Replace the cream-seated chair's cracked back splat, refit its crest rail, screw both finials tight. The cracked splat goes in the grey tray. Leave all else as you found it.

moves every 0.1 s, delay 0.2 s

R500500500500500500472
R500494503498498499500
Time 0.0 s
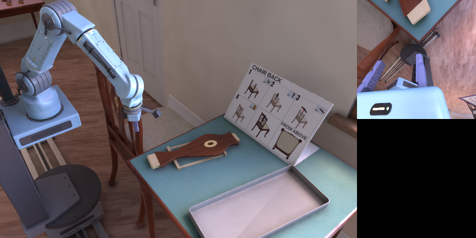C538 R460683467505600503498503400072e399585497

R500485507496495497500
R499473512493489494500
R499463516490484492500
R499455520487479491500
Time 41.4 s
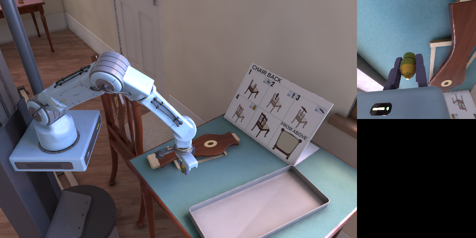C538 R505717448500600500454500589028e450605440

R500506500
R500514500
R500518500
R500518500
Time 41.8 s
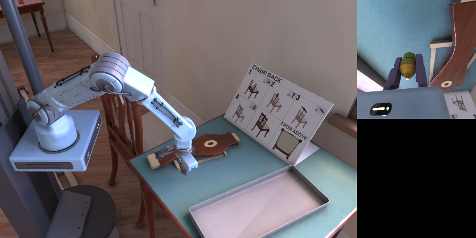C538 R505720448500600500454500589028e451607440

R500514500
R500510500
R500506500
R500506500
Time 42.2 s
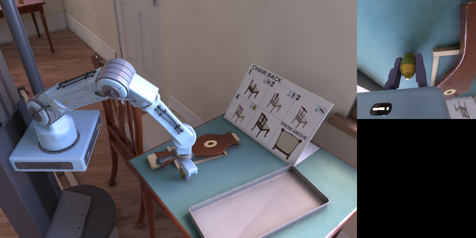C538 R505726448500600500454500589028e454611440

R500504500
hold
hold
R500500500500500500516
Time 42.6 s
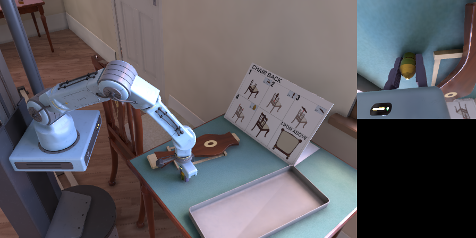C538 R505728448500600500454500589028e455612440

R500500501
R499500503
R497498505
R498490504
R500481501
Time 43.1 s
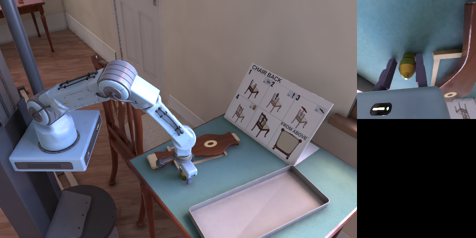C538 R504728448500600500454500589044e455612440

R500472500500500501500
R500465502500501500500
R499458506499504496500
R496456510499506492500e473464509
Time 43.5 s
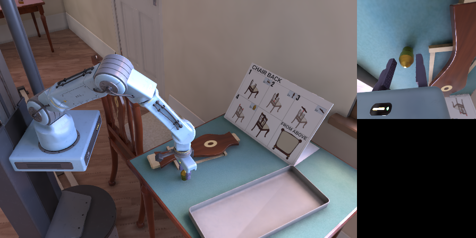C538 R504720449500600500454500589044e451607441

R495454513500507489500
R494453513501508487500
R493453515502509487500
R492454515502510487500
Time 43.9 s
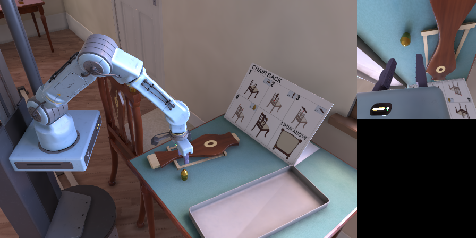C538 R502698454513599499463506593044e436587447

R491455515503511488500
R490456517503511489500
R487461520504511493500
R483467526505510498500
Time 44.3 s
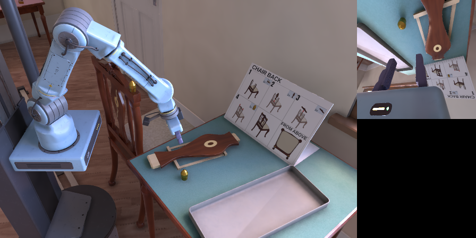C538 R498678461532595499480508598044e419573457

R479472530505510502500
R476476534505510505500
R475477536504509507500
R474477537504508506500
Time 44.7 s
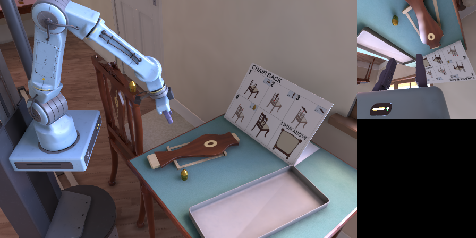C538 R490663473534594500496502600044e406566466

R473477537503508505500
R472477536503508505500
R472478535503508505500
R472480534503508505500
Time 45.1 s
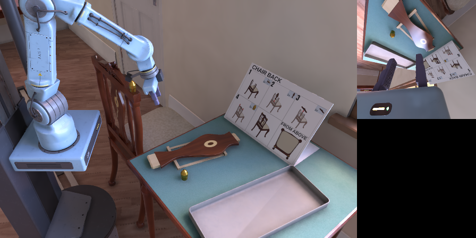C538 R478653489527596501509497600044e394563475

R471487536502509508500
R471496537501509510500
R472503536500509512500
R473506534499508513500
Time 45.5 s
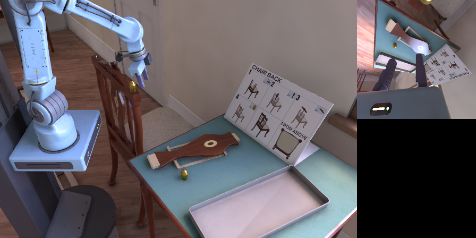C538 R465646504518598501523495597044e386561480

R479506526499506510500
R485504517500504507500
R492502508
R498501503
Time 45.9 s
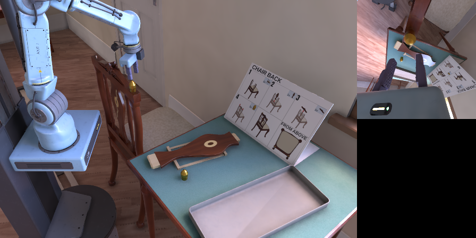C538 R455648517502600499534500594044e390562481

hold
hold
R503502499500513500509
R506505498500527500500
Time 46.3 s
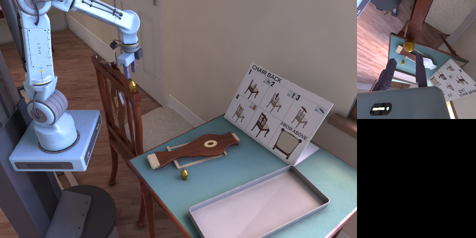C538 R453648519500600500535500594044e390562481

R508508497500537500500
R508510496500543500500
R507513494500547500500
R505515492500548500500
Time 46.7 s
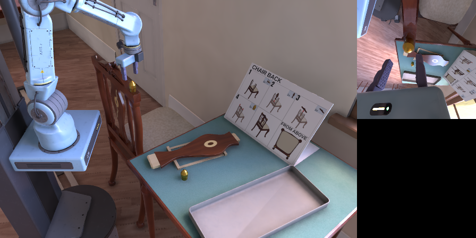C538 R456651518500600500571500570053e394563481

R503516491500549500500
R501516490499549500500
R499516490499549500500
R497516490500550499500e504501498
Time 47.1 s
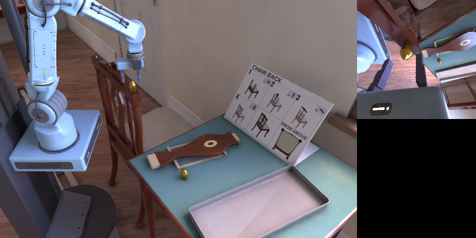C538 R458657515500600500599500514053e397563481

R495514491500551499500
R493512491500550500500
R493509494500542500500
R494506496500534500500
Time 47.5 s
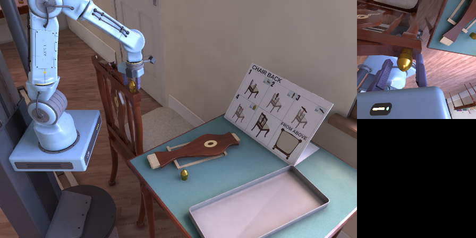C538 R457664510500600500575500434053e399564481

R496503498499521500500
hold
R500500500500501500500
hold
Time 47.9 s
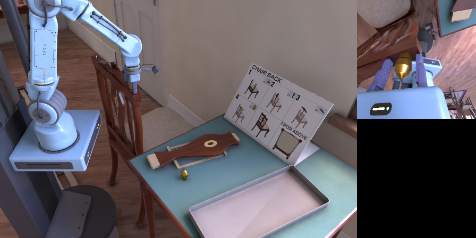C538 R454666509500600500541500409053e398563481

R500500500500500500460
R499500503500500500460
R497501507500500500460
R497501506500500500460
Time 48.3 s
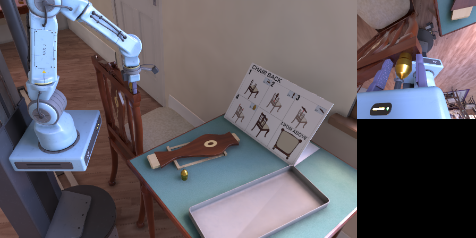C538 R454666509500600500541500409049e398563481

R499500502500499500468
R501500501500488500500
R503500502500473500500
R504500503501460500500
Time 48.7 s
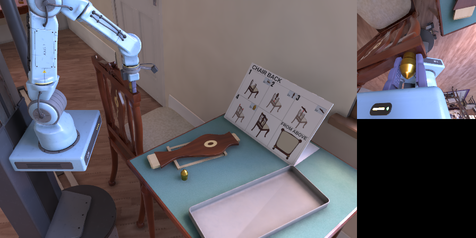C538 R454667511500600500543500410028e398564482

R504500504501452500500
R503500505501449500500
R502500506501447501500
R501500506501447501500e508502494
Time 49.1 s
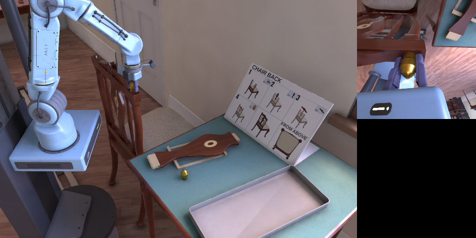C538 R455667512500600500588500453028e400564481

R500500507501446501500e507502493
R499500506500445501500e506502494
R497500506500446501500e505502495
R496500505500445501500e504501494
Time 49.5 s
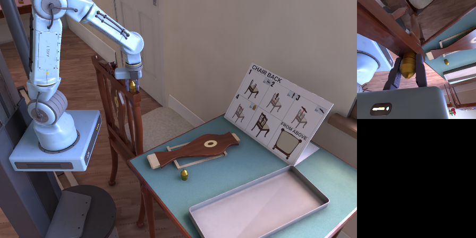C538 R456667515501600500598499522028e402565479

R495500504500444501500
R494500503500445501500
R494500502500446501500
R494500500500447501500
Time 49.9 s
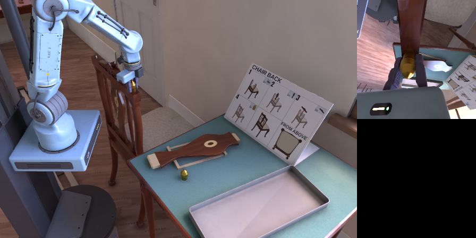C538 R454667517501600500550499587028e403565477

R494500499500448501500e502501490
R494500498500448500500e502501488
R495500497500447500500
R495500496500448500500
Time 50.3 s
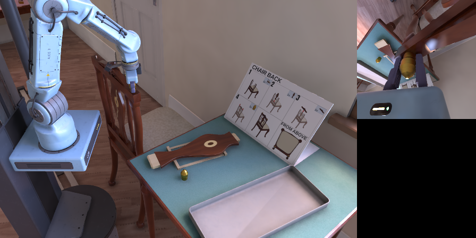C538 R451666517500600500471500596028e403565474

R496500495501447501500
R497500494501445501500e509505478
R499500494501444501500e514508473
R500500493501443501500e517511470
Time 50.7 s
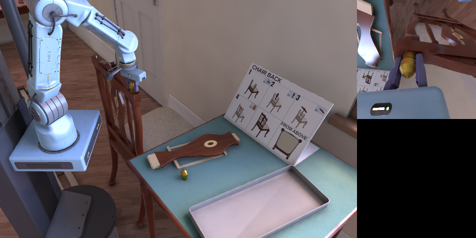C538 R449666515500600500407500537028e405566466

R501500494501443501500e520514469
R503500494501443501500
R504500495500443501500
R505500496500443501500
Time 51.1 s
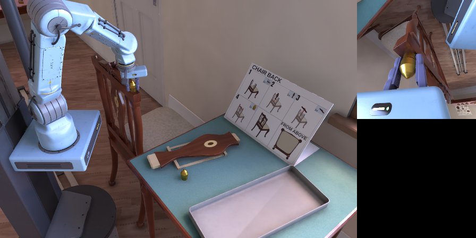C538 R449666512501600500412501453028e413571453

R506500497500445501500
R506500499500446501500
R506500500500447501500
R506500502500448501500
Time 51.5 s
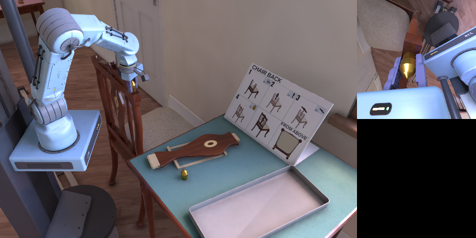C538 R451666510501600500476500403028e422579443

R506500503500450501500
R505500503500455501500
R504501503500462501500e515515494
R502501503500477501500
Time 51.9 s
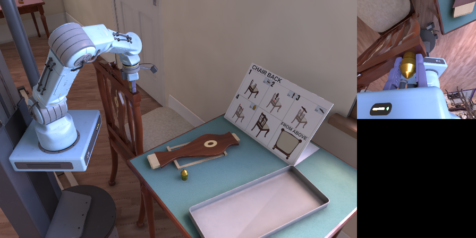C538 R454666511501600500551500414028e429586439

R501501501500491501500
hold
hold
R502500498500501501516
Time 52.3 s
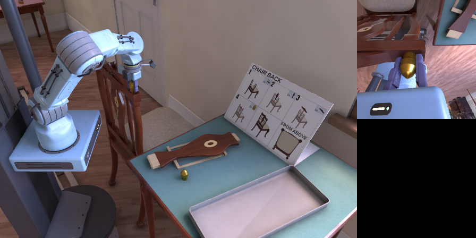C538 R455666511500600500574500432028e432589438

R503500496500503501500
R502500495501515500500
R497500496500529500500
R493500497500541500500
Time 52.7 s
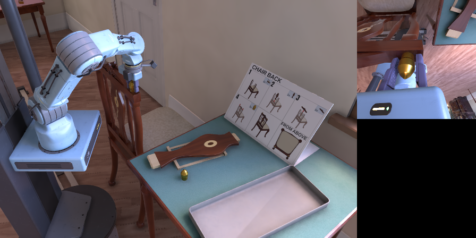C538 R456666510500600500567500426044e431588437

R492500497500548500500
R492500498500550500500e483484509
R491500500499550500500e483484511
R491500501499551500500e481483515
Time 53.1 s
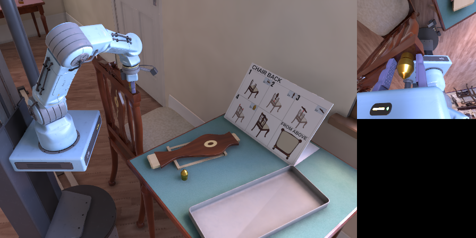C538 R452666509500600500505500400044e424582440

R492500503500552499500e480482519
R493500505500553499500
R493500506500553500500
R495500508499555500500
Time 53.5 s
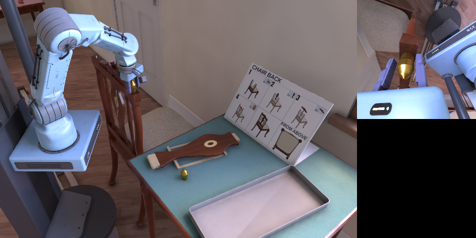C538 R449666510500600500441500420044e417576446

R497500509499557500500
R499499510500557499500
R501499509500557499500
R502500509499556500500
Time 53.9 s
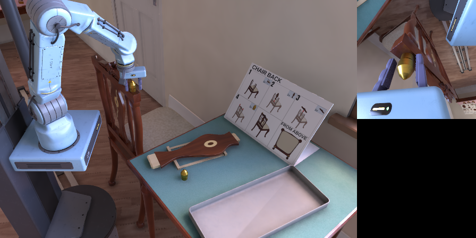C538 R447666513500600500400500491044e408569459

R504500508499554500500e496497518
R505500507499553499500e499499514
R507500505500552499500
R508500505500553500500
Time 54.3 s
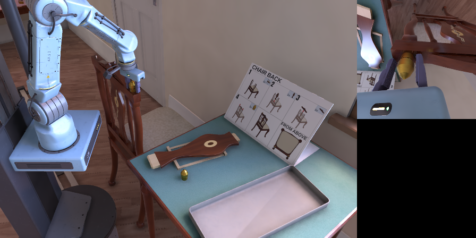C538 R449666517500600500427500568044e404565470

R509500503500553500500
R509500501499552500500
R509500499499553500500
R509500497500555500500
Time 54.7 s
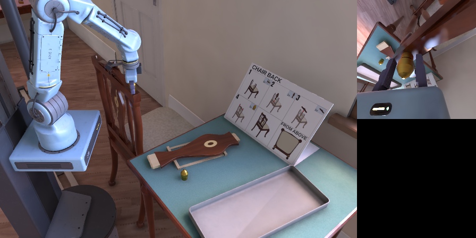C538 R453666519500600500508500600044e404565476

R508500495500554499500
R506500493499555500500e500500502
R505500493499555500500
R504500491500556500500
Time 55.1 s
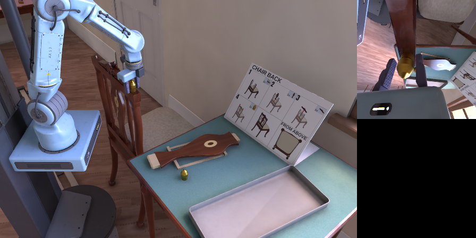C538 R456666517500600500579500562044e404565478

R502499491500555499500
R500500491500555499500
R498500492500553500500
R496500493500546500500
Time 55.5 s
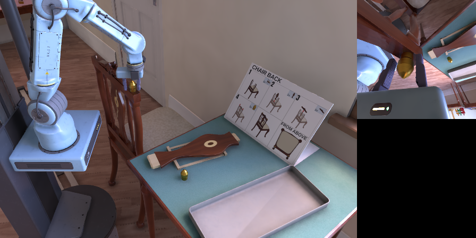C538 R457666513500600500600500492044e402565480

R495500496499536500500
R496500498500521500500
R499500500500507500500
hold
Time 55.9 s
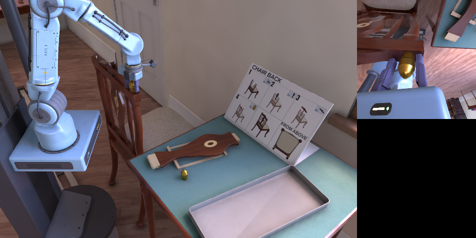C538 R455666511500600500575500434044e399564481

R500500500
R499500500500500500460
R499500501500500500460
R498501502500500500460
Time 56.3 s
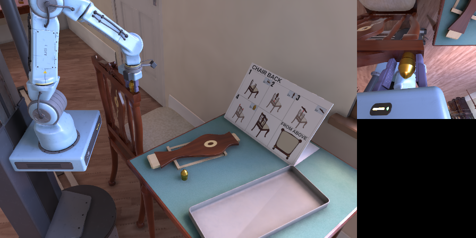C538 R455666511500600500574500433042e399564481

R498501501500500500468
R500501500500497500500
R501501501500485500500
R502501503500471500500
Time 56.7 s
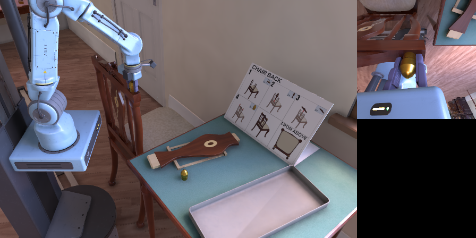C538 R455666512500600500575500434028e399564481

R502501504500459500500
R501501505501450501500e507501494
R500501506501447501500e508502493
R499501506500445501500e507502495
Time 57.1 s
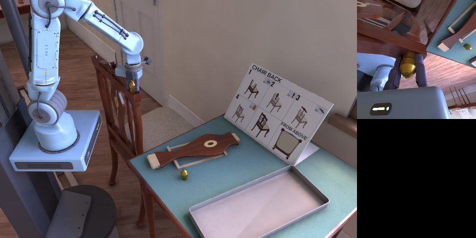C538 R456666513500600500599500485028e400564480

R498501506500444501500e505501496
R497501505500444501500e505501495
R495501504500444501500e504501494
R495501503500445501500
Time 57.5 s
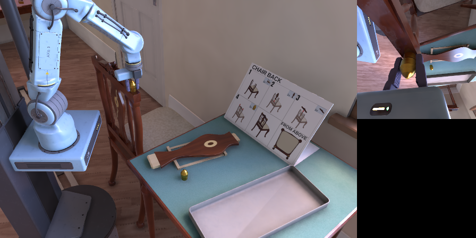C538 R455666516501600500577499564028e402565478

R494501502500445501500
R494501501500446501500
R494501500500447501500
R494501498500447501500e501501490
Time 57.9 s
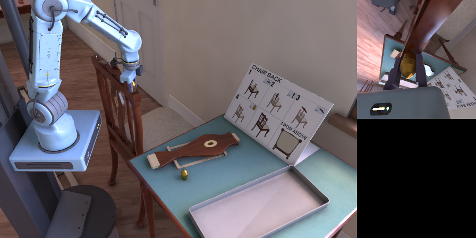C538 R453666517500600500515500599028e403565477

R494501497500447501500e502501488
R495501496500447500500e502501488
R495501495501447501500
R496501495501447501500
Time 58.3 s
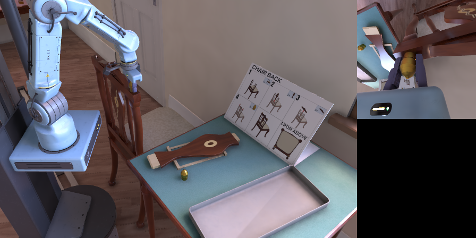C538 R450666516500600500432500573028e403565472

R497501494501446501500
R499501493501444501500e513507474
R500501493501443501500e518510469
R501501494501442502500e521513467
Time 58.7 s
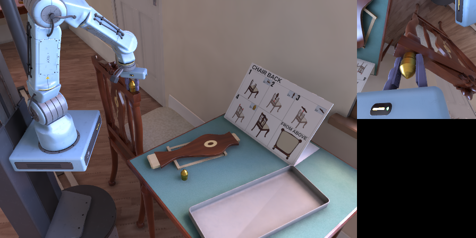C538 R449666514501600500400501500028e405566464

R502501494500442502500e523516468
R504501495500443501500e525519469
R504501496500444501500
R505501497500445501500
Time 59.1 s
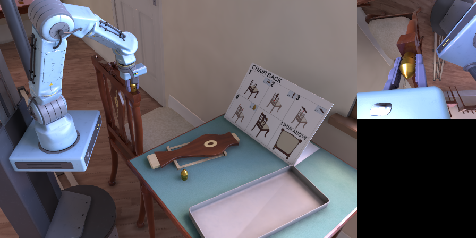C538 R450666511501600500435501424028e414573451

R505501499500446502500
R505501500500446502500
R505501501500447501500
R505501502500450501500
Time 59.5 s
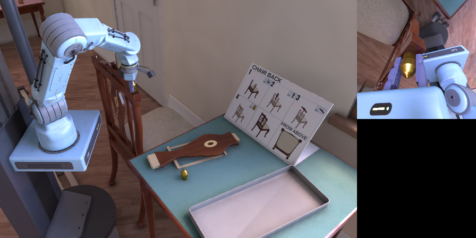C538 R452666510500600500502500400028e421579444

R504501503500457501500
R502501502500469501500
R501501501500484501500
hold
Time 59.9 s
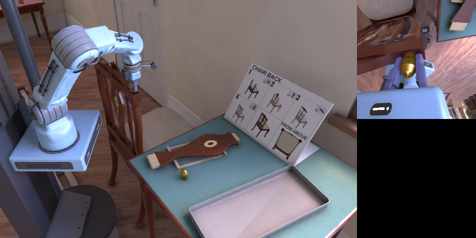C538 R455666511500600500565500424028e428586439

hold
R501501498500500500516
R502501496500502500500
R501500496501514500500
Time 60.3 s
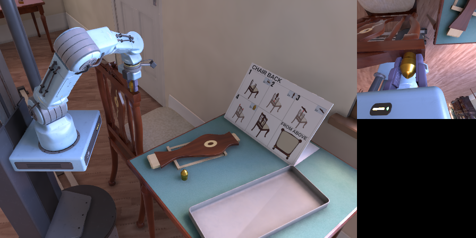C538 R455666511500600500571499430032e430587439

R497500497500529500500e492494500
R494500497500540500500
R493500497500547500500
R491500498500551500500
